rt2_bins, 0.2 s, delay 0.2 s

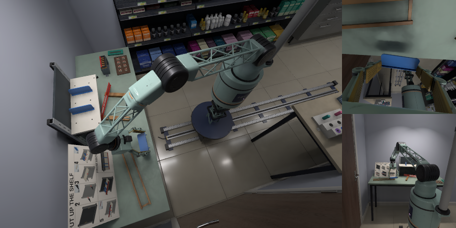R 274 -791 103, -9 60 -80, -99 0 11, 127. Base. Camera 613 -739 1121, -43 15 -89, 29 96 2

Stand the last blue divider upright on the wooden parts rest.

0 130 120 132 113 152 117 85 128 128 128
